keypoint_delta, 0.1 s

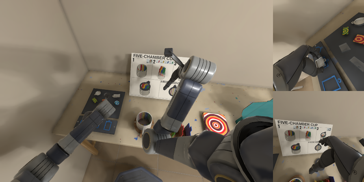R 166 419 403, -31 93 20, 59 2 81, 96, tips 15 -12 123, 21 106 124, 4 106 125, -13 107 122, -28 104 102. L -247 674 306, 0 100 0, 99 0 -15, 33, tips 15 -22 124, 24 -70 125, 7 -70 125, -10 -42 56, -22 -42 51. Base. Camera 1516, 0 78 63, 100 0 0

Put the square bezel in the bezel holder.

R500500500500500500500500500 L498504501486500502515500498t501492498i499503500m500503499r500500500l500500500 B500500500
